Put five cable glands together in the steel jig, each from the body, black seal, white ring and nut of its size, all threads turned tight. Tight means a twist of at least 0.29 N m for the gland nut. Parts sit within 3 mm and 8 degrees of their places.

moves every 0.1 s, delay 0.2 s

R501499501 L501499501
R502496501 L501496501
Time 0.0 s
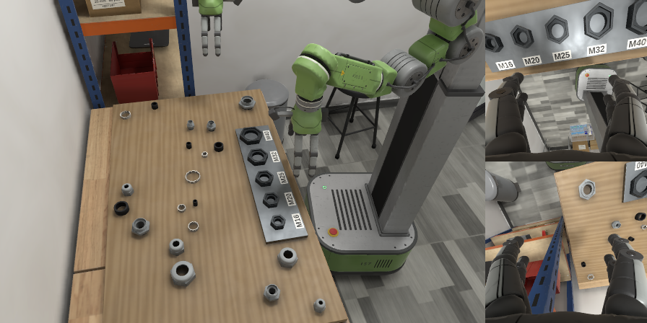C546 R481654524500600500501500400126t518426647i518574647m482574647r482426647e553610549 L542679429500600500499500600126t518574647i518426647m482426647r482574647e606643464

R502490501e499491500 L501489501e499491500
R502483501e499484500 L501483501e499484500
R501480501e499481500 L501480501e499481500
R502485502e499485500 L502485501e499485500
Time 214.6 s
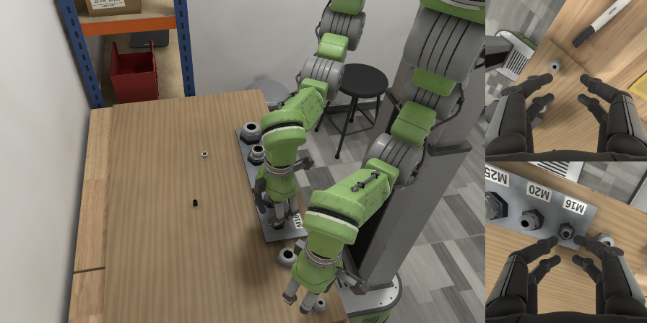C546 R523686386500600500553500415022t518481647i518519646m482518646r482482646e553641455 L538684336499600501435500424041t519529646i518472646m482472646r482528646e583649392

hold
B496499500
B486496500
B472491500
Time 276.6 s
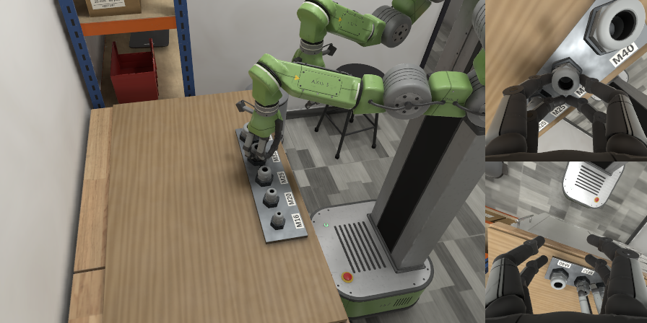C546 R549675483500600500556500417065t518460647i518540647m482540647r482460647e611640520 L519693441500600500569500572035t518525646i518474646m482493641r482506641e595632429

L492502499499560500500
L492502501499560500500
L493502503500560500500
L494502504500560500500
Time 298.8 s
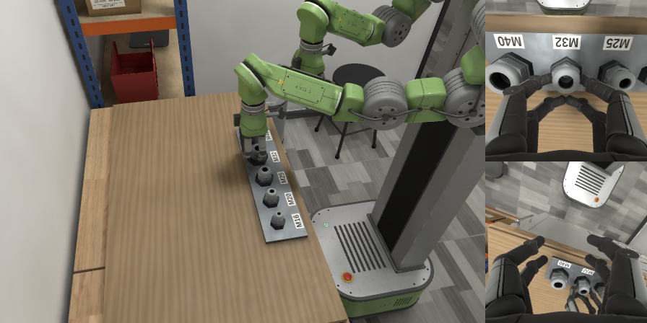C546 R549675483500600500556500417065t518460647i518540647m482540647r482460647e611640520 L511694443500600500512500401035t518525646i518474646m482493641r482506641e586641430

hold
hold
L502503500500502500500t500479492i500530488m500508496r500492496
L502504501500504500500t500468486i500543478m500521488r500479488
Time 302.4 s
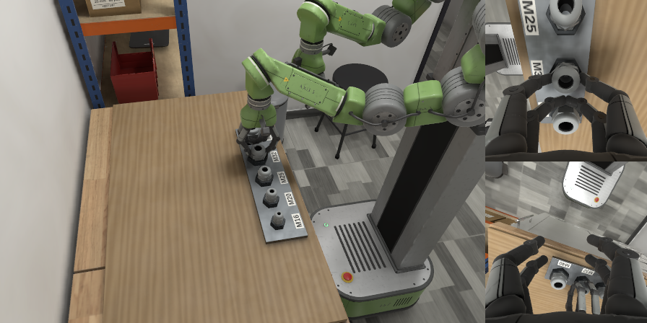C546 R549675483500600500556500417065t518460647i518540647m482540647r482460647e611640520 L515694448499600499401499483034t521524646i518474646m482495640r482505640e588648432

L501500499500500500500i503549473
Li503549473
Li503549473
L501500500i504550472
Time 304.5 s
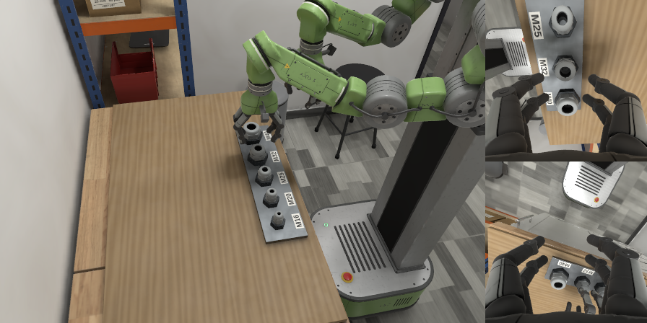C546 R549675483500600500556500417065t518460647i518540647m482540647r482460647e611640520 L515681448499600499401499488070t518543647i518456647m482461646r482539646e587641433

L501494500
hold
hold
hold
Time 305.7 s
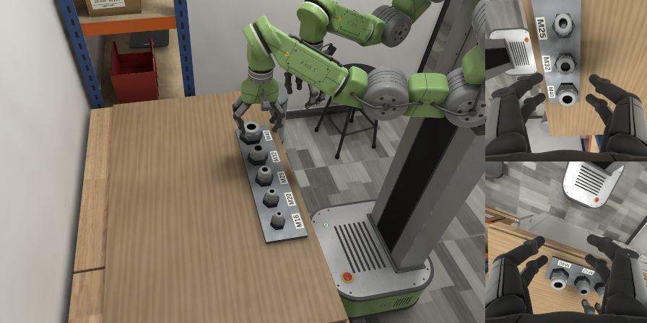C546 R549675483500600500556500417065t518460647i518540647m482540647r482460647e611640520 L515674449500600499401499488070t519543647i518456647m482457646r482542647e586636433

done
